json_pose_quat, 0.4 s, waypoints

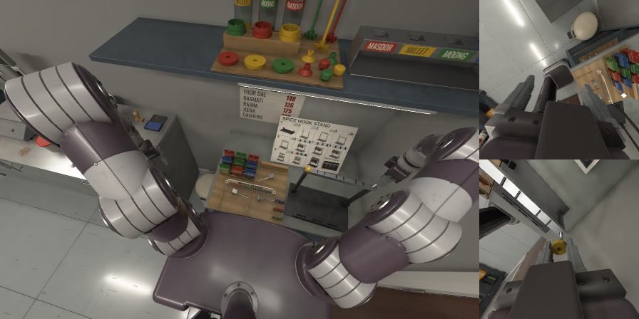R 443 -473 336, -1 0 -100, 78 -63 -1, 29. L 255 421 392, 0 1 -100, 76 -65 0, 94. Base. Camera 11 16 982, 52 13 -85, 24 -97 0
{"right": {"position": [0.443, -0.473, 0.336], "rotation": [0.002, -0.902, -0.431, 0.005], "gripper": 0.029}, "left": {"position": [0.255, 0.421, 0.392], "rotation": [0.003, -0.908, -0.419, -0.003], "gripper": 0.094}, "base": [0.000, 0.000, 0.000]}

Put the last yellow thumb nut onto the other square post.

{"right": {"position": [0.443, -0.473, 0.332], "rotation": [0.003, -0.900, -0.436, 0.000], "gripper": 0.000}, "left": {"position": [0.254, 0.421, 0.393]}}
